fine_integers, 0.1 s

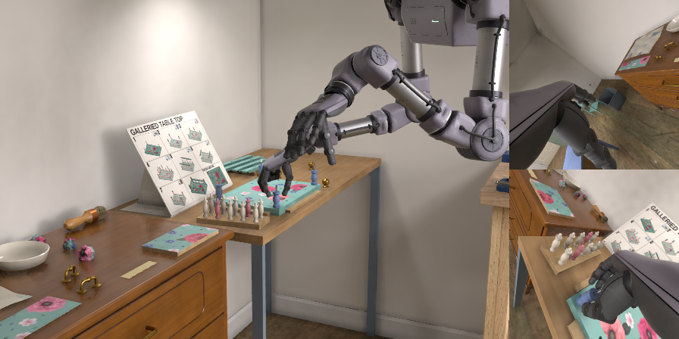R 385 -329 71, 1 -3 -100, 99 -17 2, 34, tips 15 22 124, 23 70 126, 5 71 125, -11 40 62, -27 39 55. L 466 288 316, 12 34 -93, -88 -40 -26, 96, tips 15 12 123, 26 -105 124, 5 -106 125, -16 -106 122, -40 -102 103. Base. Camera 866 1571 604, -21 -95 -23, -98 22 -1
38534,-32916,7114,23738,20069,-205,3376,1505,2177,12432,2257,7040,12572,500,7066,12497,-1138,3994,6178,-2739,3887,5524,46551,28797,31557,-23678,14625,1073,9600,1503,1200,12308,2592,-10544,12443,500,-10620,12530,-1612,-10634,12168,-3972,-10202,10318,0,0,0

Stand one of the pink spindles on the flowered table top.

38534,-32917,8014,23736,20069,-207,3305,1512,2250,12438,2266,7087,12571,500,7160,12500,-1152,3992,6553,-2739,3787,5924,46553,28788,31557,-23679,14626,1074,9600,1500,1195,12309,2592,-10541,12444,500,-10617,12530,-1612,-10633,12168,-3972,-10201,10319,4,-6,-1
